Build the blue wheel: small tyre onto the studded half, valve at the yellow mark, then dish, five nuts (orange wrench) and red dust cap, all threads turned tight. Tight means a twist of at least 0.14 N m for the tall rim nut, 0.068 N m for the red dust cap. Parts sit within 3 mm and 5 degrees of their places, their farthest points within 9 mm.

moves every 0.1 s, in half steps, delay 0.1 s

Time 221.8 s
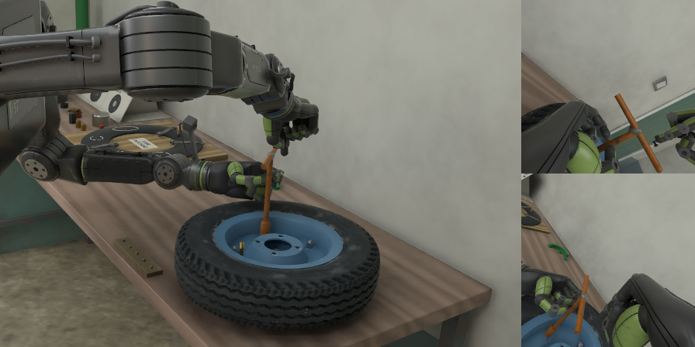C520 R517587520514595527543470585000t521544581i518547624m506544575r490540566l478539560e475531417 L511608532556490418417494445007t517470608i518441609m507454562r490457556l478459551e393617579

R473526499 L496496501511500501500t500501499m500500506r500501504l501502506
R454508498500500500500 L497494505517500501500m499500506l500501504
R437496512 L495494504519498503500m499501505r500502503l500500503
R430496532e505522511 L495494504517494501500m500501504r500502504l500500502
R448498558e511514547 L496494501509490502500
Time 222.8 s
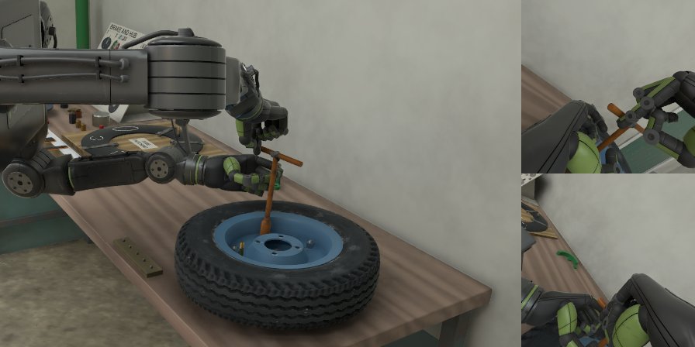C520 R508593539514595527543470585000t521544580i518546624m506544575r490540566l478539560e479538432 L511608534567503426426500433015t517474607i517432608m506456574r490460565l478460559e388622563

R564496453 L496498495500488500500l501501501
R536494430 L497498497
R498496419
R463498427
R434500456
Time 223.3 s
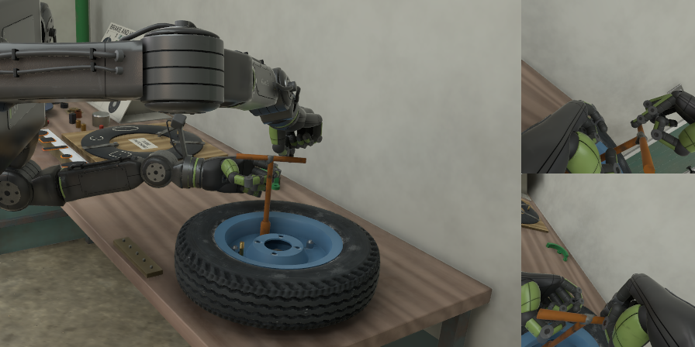C520 R520593528514595527543469585000t521544581i517550625m506544575r490540566l478539560e478536425 L511608534574503433433500426014t517474607i517432608m506456574r490460566l479461560e385623552

R418498490i500498499
R423498528i500497499e503522503
R443496557i500498499e511516545 Lt501502501
R476498577i500498499e513508569 Lt501503501e503502497
R513500577i500499500e512498580 Lt501501500
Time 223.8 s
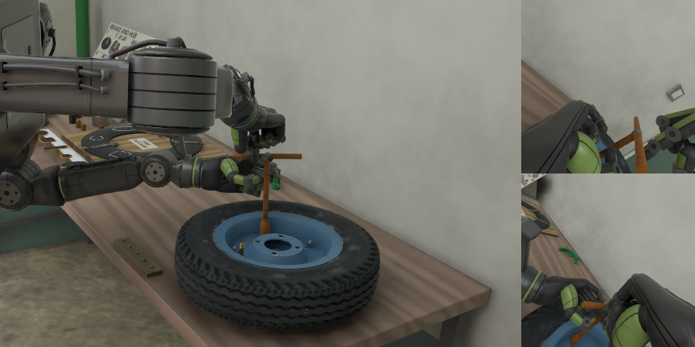C520 R503593528514595528543469585000t521544581i517548625m506544575r490540566l478539560e477540420 L511608534574503432432500426014t517473606i517432608m506456574r490460566l479461560e386624552

R547496557i500502501
R568502529i500502501
R576496489
R566494454
R536496430i499501500
